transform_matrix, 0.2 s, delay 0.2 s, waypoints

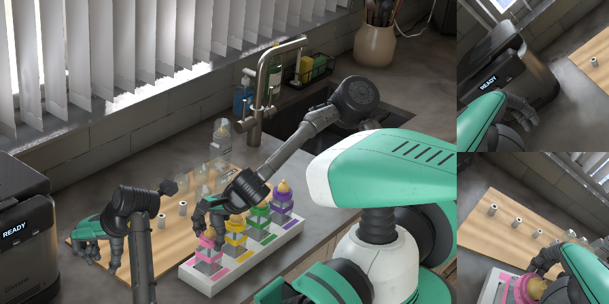R 422 31 118, 1 0 -100, 97 -25 1, 45, tips 15 16 124, 24 76 125, 6 76 125, -10 40 66, -22 39 60. L 428 336 223, -1 0 -100, -100 -1 1, 34, tips 15 -22 124, 23 -71 125, 6 -71 125, -10 -40 66, -22 -39 59. Base. Camera -411 1057 1131, 53 -68 -51, -76 -64 7
right matrix: 0.245 0.969 0.006 0.422 0.969 -0.246 0.001 0.031 0.002 0.005 -1.000 0.118; gripper: 0.045; thumb: 0.015 0.016 0.124; index: 0.024 0.076 0.125; middle: 0.006 0.076 0.125; ring: -0.010 0.040 0.066; little: -0.022 0.039 0.060
left matrix: 0.013 -1.000 -0.008 0.428 -1.000 -0.013 -0.002 0.336 0.002 0.008 -1.000 0.223; gripper: 0.034; thumb: 0.015 -0.022 0.124; index: 0.023 -0.071 0.125; middle: 0.006 -0.071 0.125; ring: -0.010 -0.040 0.066; little: -0.022 -0.039 0.059
base: 0.000 0.000 0.000

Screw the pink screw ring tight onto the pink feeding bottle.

right matrix: 0.333 0.943 0.006 0.422 0.943 -0.333 0.001 0.031 0.003 0.006 -1.000 0.118; gripper: 0.044; thumb: 0.015 0.015 0.124; index: 0.024 0.073 0.125; middle: 0.006 0.075 0.125; little: -0.021 0.040 0.059
left matrix: 0.011 -1.000 -0.002 0.428 -1.000 -0.011 0.001 0.335 -0.001 0.002 -1.000 0.223; gripper: 0.035; index: 0.024 -0.071 0.125; little: -0.021 -0.039 0.059
base: 0.000 -0.001 0.000
